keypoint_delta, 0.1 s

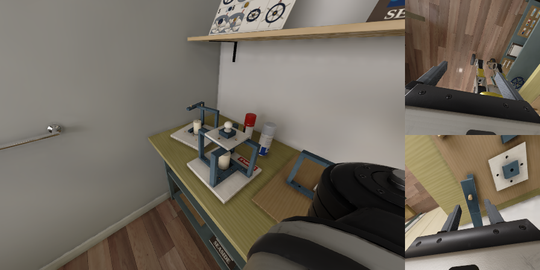R 698 325 216, 0 100 0, -42 0 91, 53. L -372 230 -57, 0 100 0, 76 0 65, 110. Base. Head -40 33. Camera 1362, 0 55 84, 100 0 0

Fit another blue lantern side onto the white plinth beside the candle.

R500524500 L500500500 B500500500
